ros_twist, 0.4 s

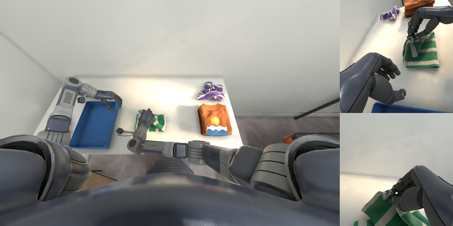R 443 162 109, 73 16 -67, 66 -45 60, 1, tips 14 36 125, 22 52 126, 1 52 126, -12 48 122, -28 49 109. L 467 345 126, -25 -16 -96, -45 89 -3, 33, tips 15 -22 125, 21 -71 126, 4 -70 125, -12 -70 121, -28 -72 109. Base. Head 0 62. Camera 98 3 746, 47 0 -88, 0 -100 0

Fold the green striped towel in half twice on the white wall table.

right_twist: {linear: {x: -0.017, y: -0.009, z: 0.024}, angular: {x: 0.11, y: 0.05, z: 0.11}}
right_gripper: {position: 0.000}
right_thumb: {thumb_x: 0.000, thumb_y: 0.000, thumb_z: 0.000}
right_index: {index_x: 0.000, index_y: 0.000, index_z: 0.000}
right_middle: {middle_x: 0.000, middle_y: 0.000, middle_z: 0.000}
right_ring: {ring_x: 0.000, ring_y: 0.000, ring_z: 0.000}
right_little: {little_x: 0.000, little_y: 0.000, little_z: 0.000}
left_twist: {linear: {x: -0.022, y: -0.012, z: 0.004}, angular: {x: -0.18, y: 0.25, z: 0.48}}
left_gripper: {position: 0.029}
left_thumb: {thumb_x: 0.000, thumb_y: -0.003, thumb_z: 0.000}
left_index: {index_x: 0.000, index_y: 0.001, index_z: 0.000}
left_middle: {middle_x: 0.000, middle_y: 0.000, middle_z: 0.000}
left_ring: {ring_x: 0.000, ring_y: 0.000, ring_z: 0.000}
left_little: {little_x: 0.000, little_y: 0.000, little_z: 0.000}
cmd_vel: {linear: {x: 0.000, y: 0.000}, angular: {z: 0.000}}
head: {pan: 0.00, tilt: 0.00}
